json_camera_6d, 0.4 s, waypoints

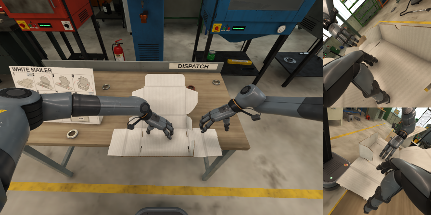R 260 106 693, 0 75 66, -100 0 0, 96, tips 17 -13 122, 29 106 123, 6 107 124, -18 107 121. L -13 137 733, 2 64 77, -98 -12 13, 96, tips 17 9 122, 29 -106 123, 6 -107 125, -18 -106 121. Base. Head 0 50. Camera 1465, 0 -65 -76
{"right": {"position": [0.260, 0.106, 0.693], "rotation": [-0.002, 0.662, -0.750, -1.000, -0.002, 0.001], "gripper": 0.096, "thumb": [0.017, -0.013, 0.122], "index": [0.029, 0.106, 0.123], "middle": [0.006, 0.107, 0.124], "ring": [-0.018, 0.107, 0.121]}, "left": {"position": [-0.013, 0.137, 0.733], "rotation": [-0.179, 0.762, -0.623, -0.984, -0.123, 0.132], "gripper": 0.096, "thumb": [0.017, 0.009, 0.122], "index": [0.029, -0.106, 0.123], "middle": [0.006, -0.107, 0.125], "ring": [-0.018, -0.106, 0.121]}, "base": [0.000, 0.000, 0.000], "head": [0.000, 0.872]}

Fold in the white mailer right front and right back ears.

{"right": {"position": [0.261, 0.105, 0.696], "rotation": [-0.002, 0.659, -0.752, -1.000, -0.003, -0.001], "gripper": 0.096, "thumb": [0.017, -0.013, 0.121], "index": [0.029, 0.106, 0.124], "middle": [0.006, 0.107, 0.125], "ring": [-0.018, 0.107, 0.121]}, "left": {"position": [-0.015, 0.129, 0.710], "rotation": [-0.108, 0.756, -0.646, -0.993, -0.107, 0.041], "gripper": 0.096, "thumb": [0.017, 0.011, 0.122], "index": [0.029, -0.105, 0.124], "middle": [0.006, -0.113, 0.125], "ring": [-0.018, -0.107, 0.121]}, "base": [0.000, 0.000, -0.002], "head": [0.001, 0.872]}
